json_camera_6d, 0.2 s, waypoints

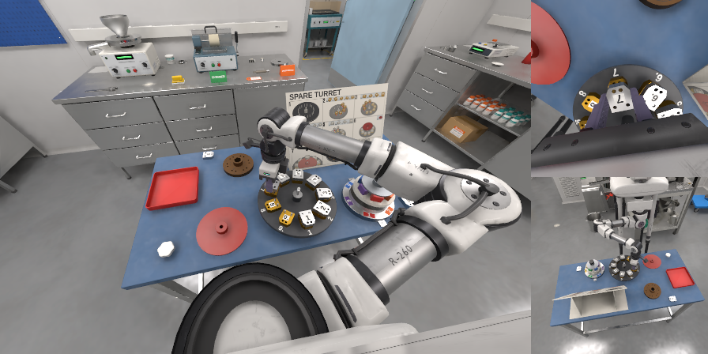R 21 22 597, 0 66 75, 31 -72 63, 38. Base. Head -9 49. Camera 550, 0 -66 -75
{"arm": {"position": [0.021, 0.022, 0.597], "rotation": [-0.951, -0.235, 0.202, 0.310, -0.715, 0.627], "gripper": 0.038}, "base": [0.000, 0.000, 0.000], "head": [-0.149, 0.851]}

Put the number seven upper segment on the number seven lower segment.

{"arm": {"position": [0.020, 0.025, 0.601], "rotation": [-0.951, -0.231, 0.206, 0.309, -0.722, 0.619], "gripper": 0.028}, "base": [0.000, 0.000, 0.000], "head": [-0.149, 0.851]}
